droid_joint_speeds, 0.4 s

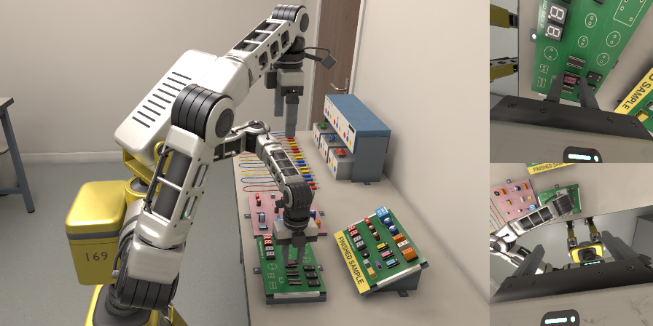R joints 160 -13 -130 48 -8 110 -132, 338 52 476, 0 0 -100, 0 -100 0, 110. L joints 93 29 -100 109 90 -81 -7, 388 71 60, 0 0 -100, 100 5 0, 30. Torso joints 412. Base. Camera 149 -753 793, 11 88 -46, 99 -12 1

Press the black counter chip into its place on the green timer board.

[0.00, 0.01, 0.00, 0.02, 0.00, -0.01, 0.00, 0.00, -0.04, -0.08, -0.08, -0.06, -0.05, 0.08, -0.15, 1.00, 0.003, 0.000, 0.000, 0.000]
